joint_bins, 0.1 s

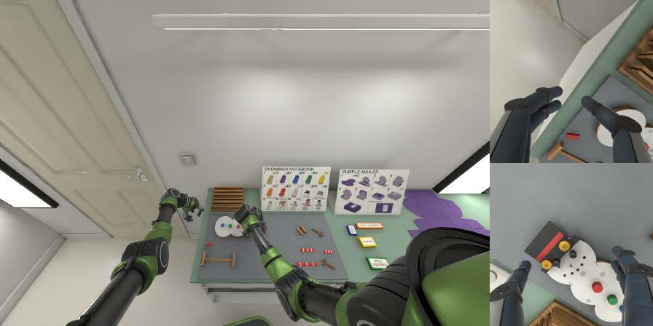R joints -15 11 74 -40 -75 -100, 553 -165 928, 0 0 -100, -53 85 0, 122, tips 0 -71 147, 12 68 148, -12 68 148. L joints 1 39 34 42 -67 90, 682 158 948, 0 0 -100, 27 -96 0, 28, tips 0 23 145, 12 -22 147, -12 -22 146. Torso joints 838. Base. Camera 117 -17 1849, 72 -16 -68, -21 -98 0

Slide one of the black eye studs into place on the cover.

128 128 128 128 128 128 255 128 128 128 128 128 128 128 128 128 128 128 128 128 128 128 57 128 128 128 128 128 128 128 128 128 128 128 128 128
